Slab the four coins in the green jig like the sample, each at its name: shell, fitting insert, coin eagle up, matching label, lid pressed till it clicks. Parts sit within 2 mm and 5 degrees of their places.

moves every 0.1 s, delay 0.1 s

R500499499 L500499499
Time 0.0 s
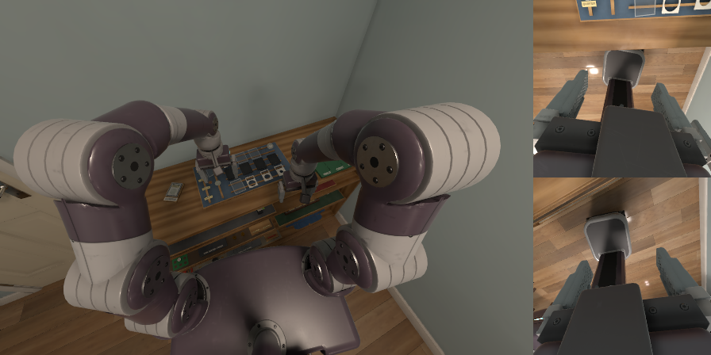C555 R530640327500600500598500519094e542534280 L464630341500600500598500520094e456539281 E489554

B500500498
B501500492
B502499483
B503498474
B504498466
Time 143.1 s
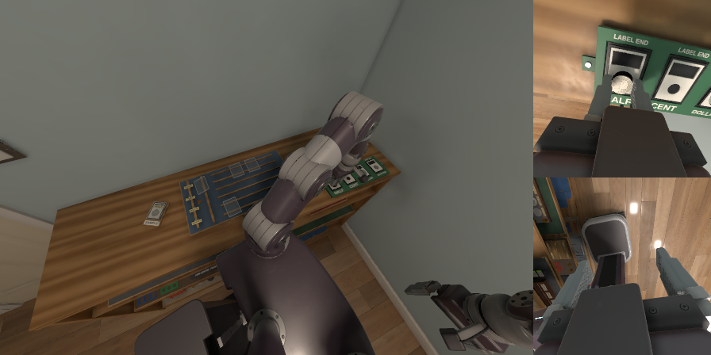C557 R604639240500600500552500414094e563534212 L583677358500600500592500540030e552564330 E559556

hold
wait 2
L499499500
L498499500
L498499499
hold
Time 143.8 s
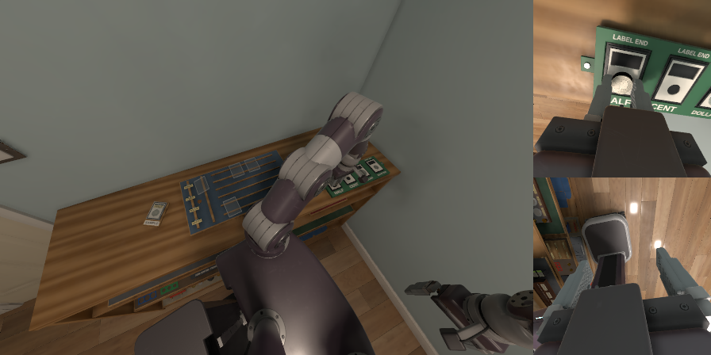C557 R604639240500600500552500414094e563534212 L583677358500600500592500540030e552564330 E559556

hold
hold
L500502500
L501504500
L500505499
L500503499
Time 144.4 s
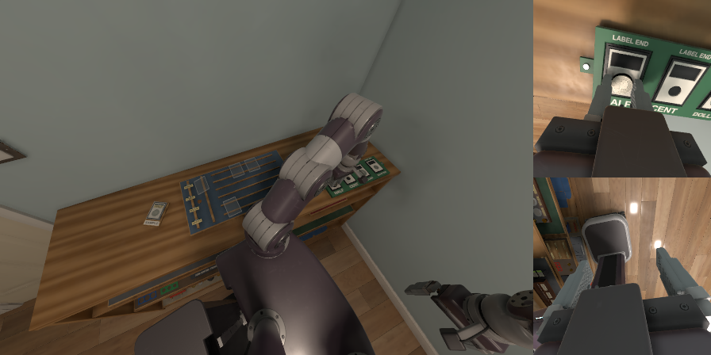C557 R604639240500600500552500414094e563534212 L583679358500600500592500540030e553565330 E559556

L499502499
hold
L499500499
hold
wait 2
L499499500500500501509
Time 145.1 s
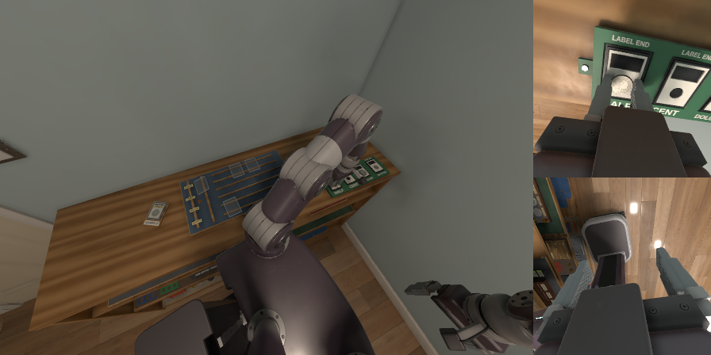C557 R604639240500600500552500414094e563534212 L583680358500600500592500540030e553566331 E559556

hold
hold
L500499499
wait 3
L499495499
L498490499
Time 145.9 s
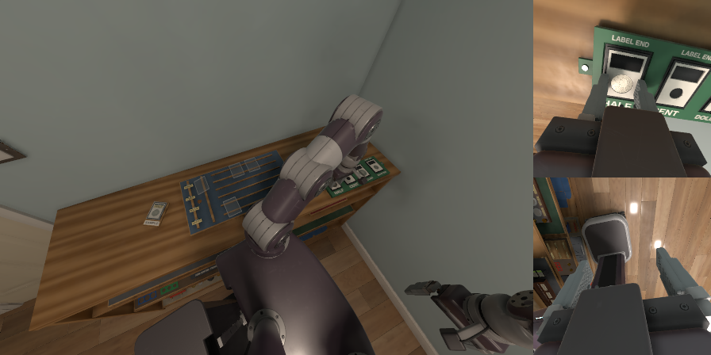C557 R604639240500600500552500414094e563534212 L583679358499600500592501540039e553565330 E559556

L491483498501498499500
L481477497500495500485
L466477495500490500500
L453482493500485500500
L446487492500483500500
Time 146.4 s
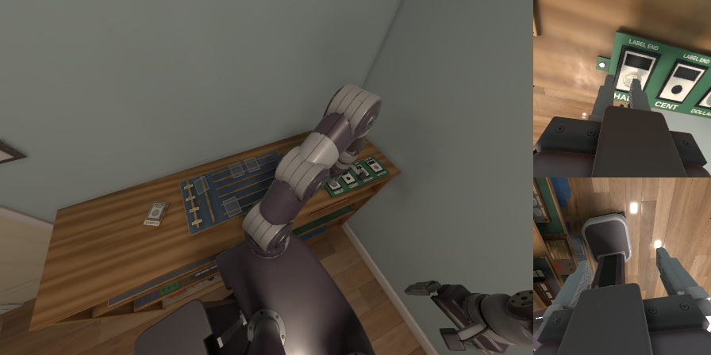C557 R604639240499600500552500414094e563534212 L573670357500600501587500549024e543555327 E559556

L443490492500482501500
L443493492500482501500
L444494492500482501500
L443495491499482501500
L442496491499481501500
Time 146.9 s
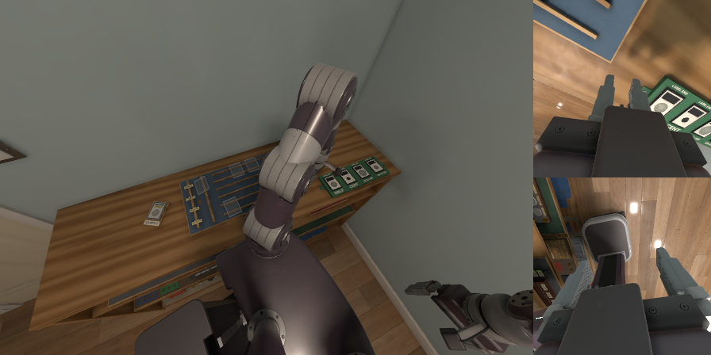C557 R604639240499600500552500414094e563534212 L544666353500600501567499574024e527546325 E559556

L442497491500481501500
L443498492500482501500
L442498492500482501500
L442499492500482501500
L442500491500482501500
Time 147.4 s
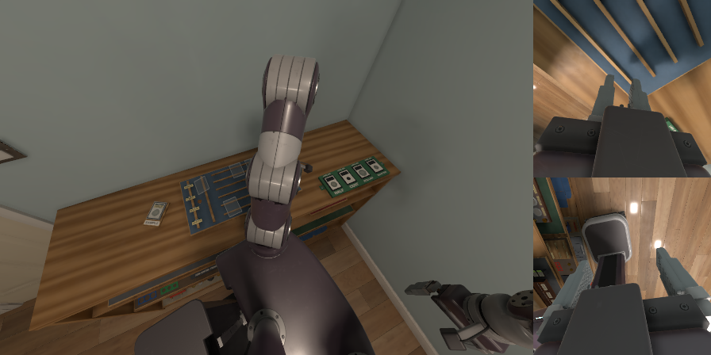C557 R604639240499600500552500414094e563534212 L515665349501600500539500592024e509542324 E559556

L442500491500482501500
L443500491500482501500
L442501491500482502500
L442502492500482502500
L442503491499482501500
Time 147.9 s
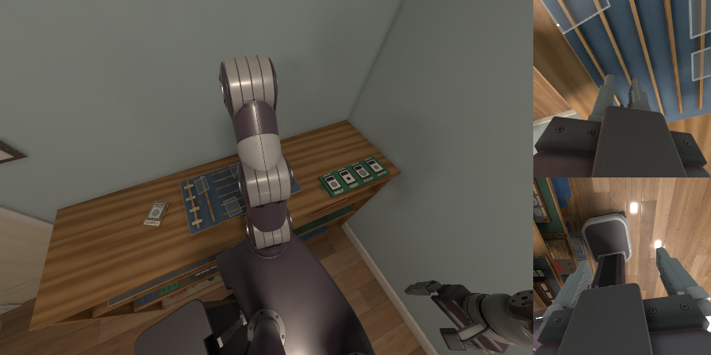C557 R604639240499600500552500414094e563534212 L486665345501600501508499600024e491543322 E559556

L442503491499482501500
L442504491500482502500
L443505491500482502500
L443506491500481501500
L443507492499481501500
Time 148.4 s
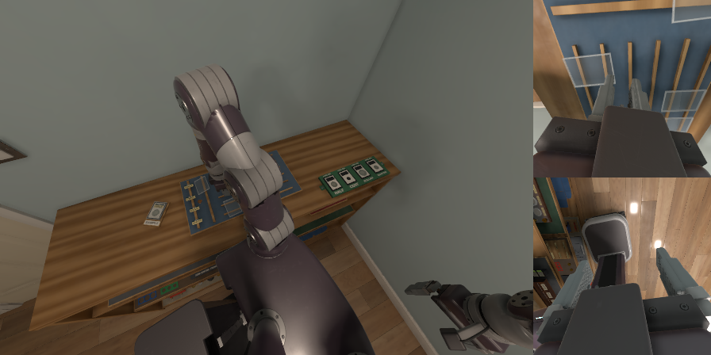C557 R604639240499600500552500414094e563534212 L457668340501600500476500597024e474547319 E559556

L445509492499482501500
L453511493500485501500
L464512494500488502500
L478511496500493502500
L490508498
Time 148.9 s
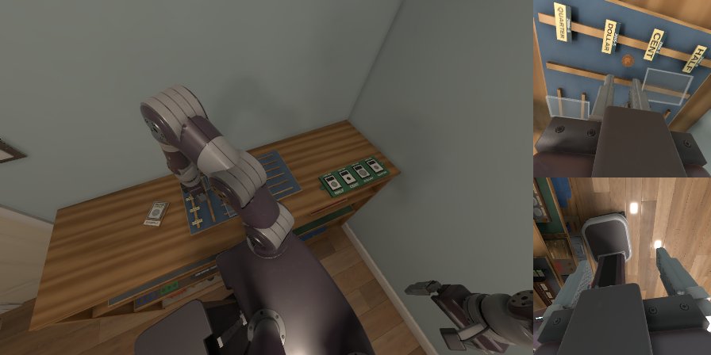C557 R604639240500600500552500414094e564534212 L434673337501600500450500587024e460555318 E559556

L497504499
hold
hold
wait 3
L502499500
hold
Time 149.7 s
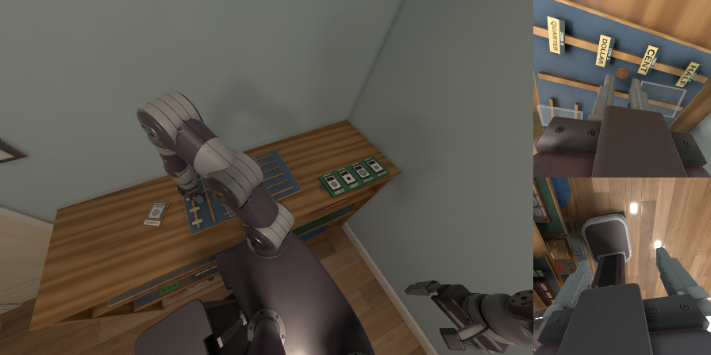C557 R604639240500600500552500414094e564534212 L432675337500600500450500586024e459556318 E559556

hold
L501499499
hold
L501500499
L501507499
L501514499499499499500
L501513500
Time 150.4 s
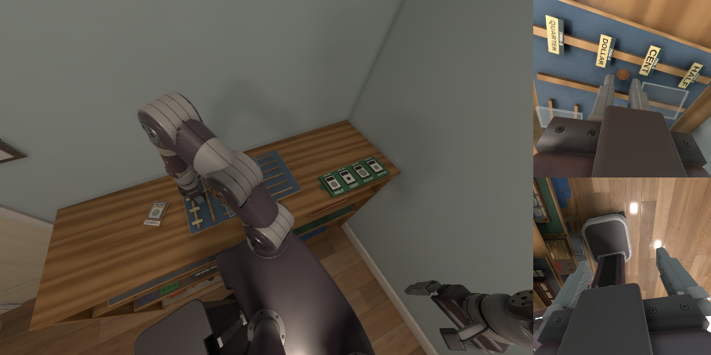C557 R604639240500600500552500414094e563534212 L432678337500600500449500586024e458558320 E559556

L501508500
L501504499
hold
L501500499
hold
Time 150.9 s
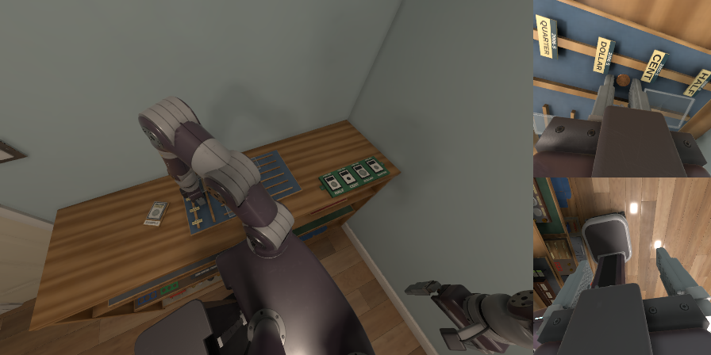C557 R604639240500600500552500414094e563534212 L432681337501600499449501586024e456560320 E559556

hold
L501500500500500500493
hold
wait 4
L500496499
L502491499500501500500
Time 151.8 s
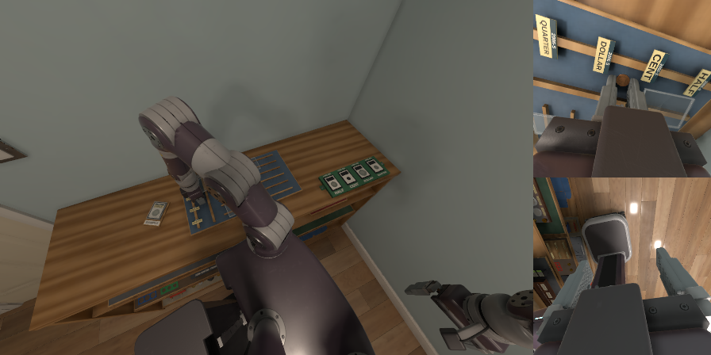C557 R604639240500600500552500414094e564534212 L432681337501600499449501586019e457560320 E559556

L508485501500503500500
L516482502500506500500
L527486504500512500500
L534493505500517500500
L538498506500519500500
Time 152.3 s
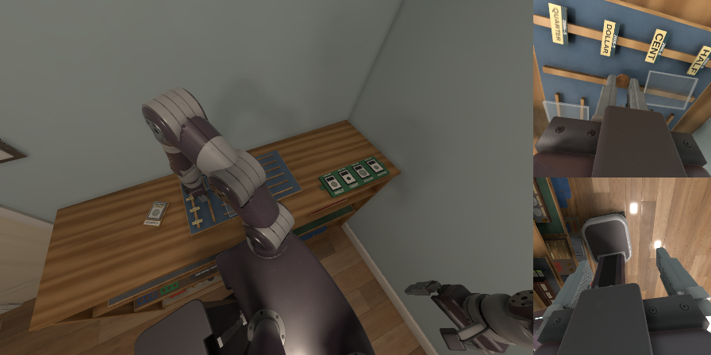C557 R604639240500600500552500414094e564534212 L440674338500600499460501592019e465554320 E559556

L539499506500520500500
L539499506500520500500
L539499505500520499500
L539499505500520499500
L539500506500520499500
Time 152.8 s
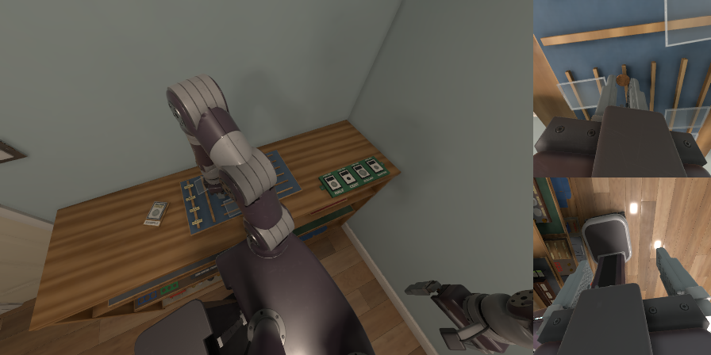C557 R604639240500600500552500414094e563534212 L460674341500600499495501600019e476550325 E559556

L539500506500520500500
L539499506500520500500
L539499506500520499500
L539500506500520499500
L539500506500520499500
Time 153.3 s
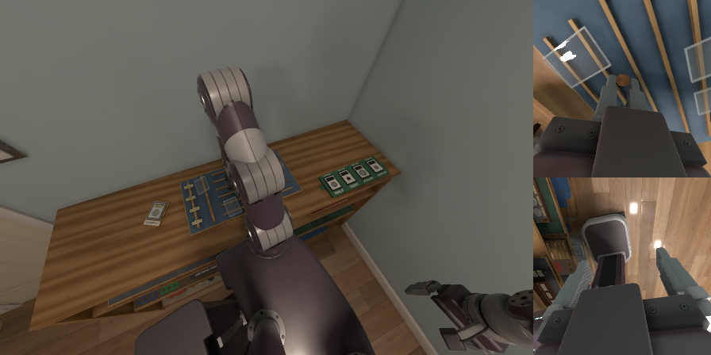C557 R604639240500600500552500414094e563534212 L479674345499600499531501595019e488549329 E559556

L539500506500521499500
L539500506500520499500
L539500506501520499500
L539499506501520499500
L539499505500520499500
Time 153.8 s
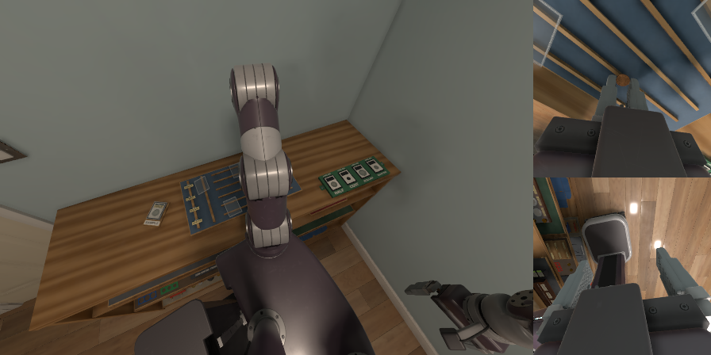C557 R604639240500600500552500414094e563534212 L499674348499600499563501577019e503549332 E559556

L539500506500520500500
L539500506500520499500
L539500506500520499500
L539500506500520499500
L540499506500521499500
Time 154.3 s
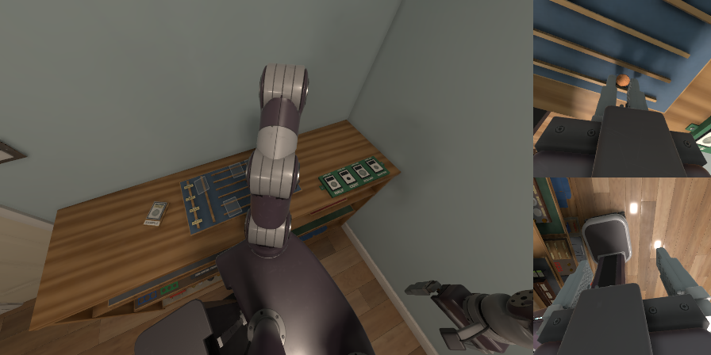C557 R604639240500600500552500414094e563534212 L519674351498600499587502550019e517550332 E559556

L539499506500520499500
L539499505500520499500
L538499505500520499500
L539500506500520499500
L539500506500520499500
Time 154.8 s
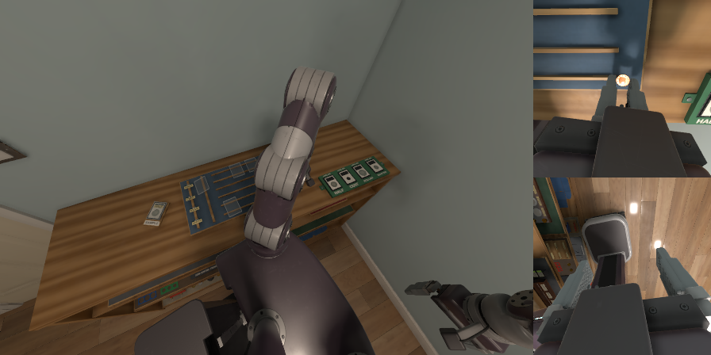C557 R604639240500600500552500414094e563534212 L539674355498600500599502515019e529552332 E559556

L539499506500520499500
L539499506500520499500
L538499506500520499500
L538500506500520500500
L538500506500520500500
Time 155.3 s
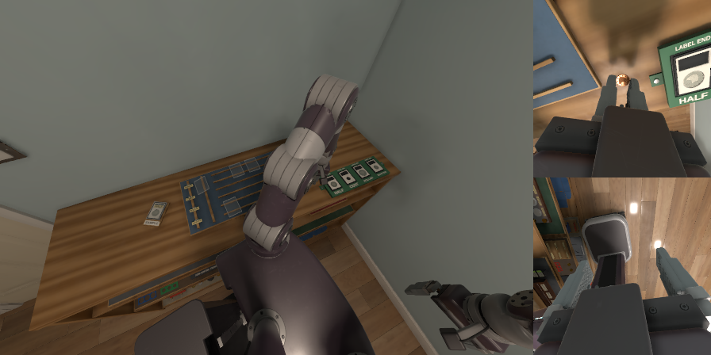C557 R604639240500600500552500414094e563534212 L559674358499600500598501479019e540557331 E559556

L538499506500520499500
L537499506500520499500
L537499505500520499500
L537499505500520499500
L537499506500520499500
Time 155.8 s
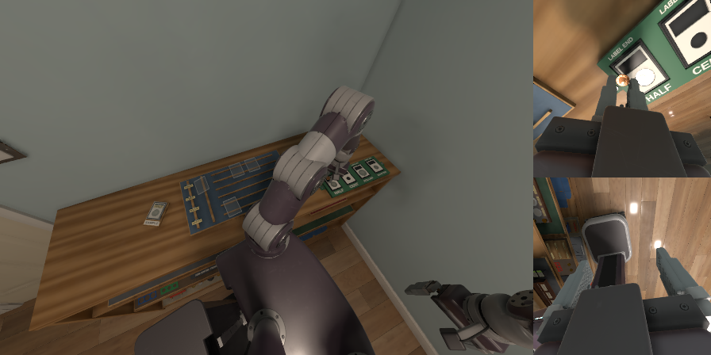C557 R604639240500600500552500414094e563534212 L579674361498600500584501445019e550563331 E559556

L537500506500520499500
L537500505500520499500
L531502504500517499500
L524503504500513499500
L516506502501508499500
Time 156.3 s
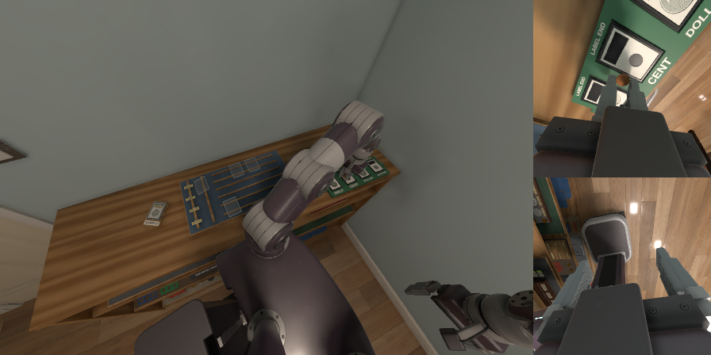C557 R604639240500600500552500414094e562534212 L597675365499600500561500421019e558572331 E559556

L510507501501504500500
L505505501500502500500
hold
hold
hold
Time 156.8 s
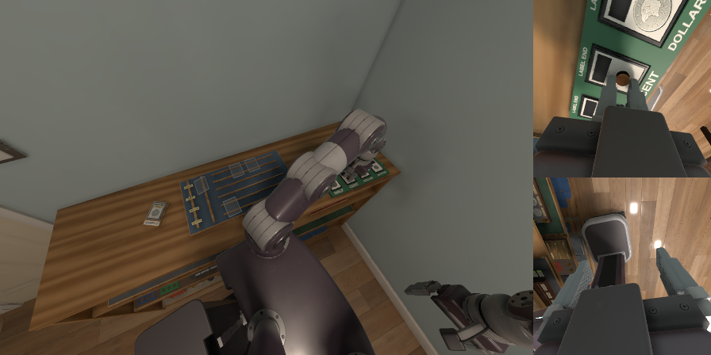C557 R604639240500600500552500414094e562534212 L601677365499600500556501417019e560576332 E559556

hold
hold
L498499499
hold
hold
hold
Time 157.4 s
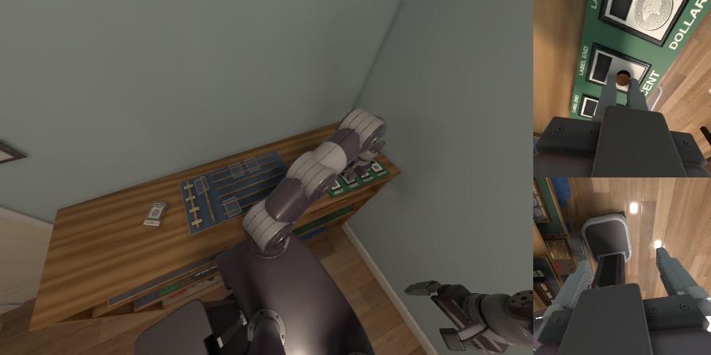C557 R604639240500600500552500414094e563534212 L600677365499600500556501417019e560575332 E559556

L500501499501501499500
L500503499
L499504499
L499503499
L499502499
hold
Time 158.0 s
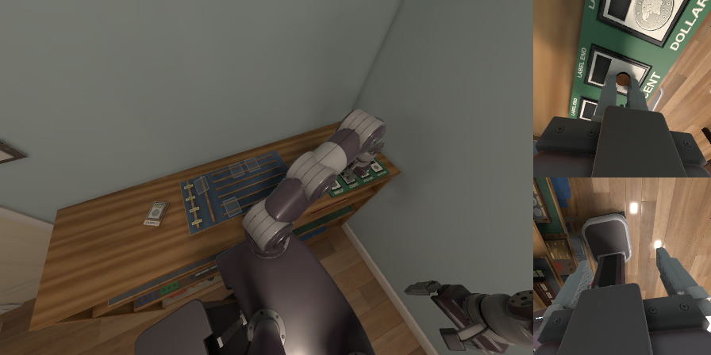C557 R604639240500600500552500414094e563534212 L600679365500600501555501417019e560576332 E559556

hold
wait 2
L500498500499500501500
hold
L500500499
hold
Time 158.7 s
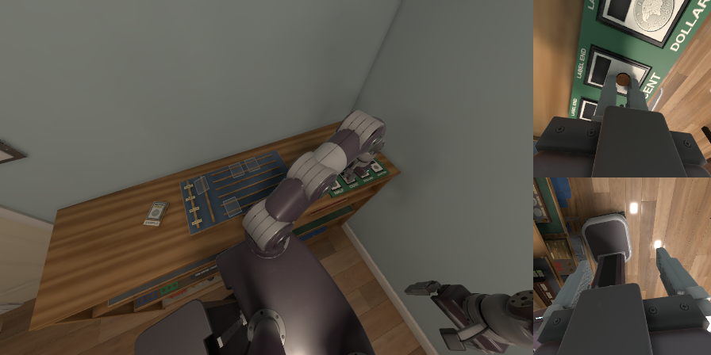C557 R604639240500600500552500414094e563534212 L601679365499600500555500417019e560577332 E559556

hold
L499499500
hold
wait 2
L499499499500500499506
hold
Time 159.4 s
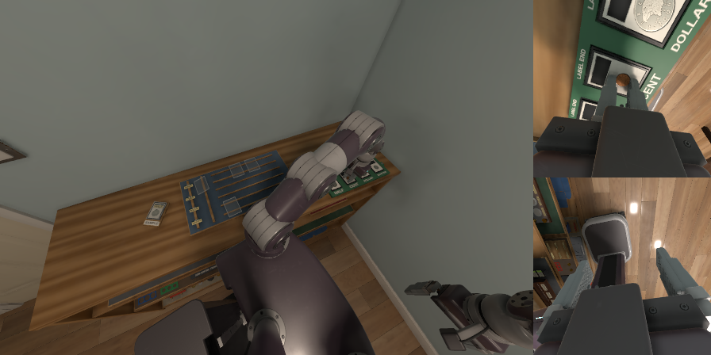C557 R604639240499600500552500414094e562534212 L601680365499600500555500417025e560577332 E559556

L499499499500500500500
hold
hold
hold
L498495499
L494491499
